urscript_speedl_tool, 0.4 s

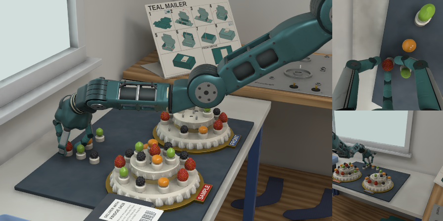R -271 643 1222, -26 94 22, 71 34 -61, 37, tips 0 -27 152, 23 13 152, -23 13 152. Base. Camera 684, 0 40 92, 100 -1 0

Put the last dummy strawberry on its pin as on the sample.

speedl(in_tool([0.000, 0.000, 0.000, 0.00, 0.00, 0.00]), a=5)
rq_move(213)
set_thumb([0.000, 0.016, 0.000])
set_index([-0.010, -0.006, 0.000])
set_middle([0.013, -0.006, 0.000])
set_base([0.000, 0.000, 0.000])
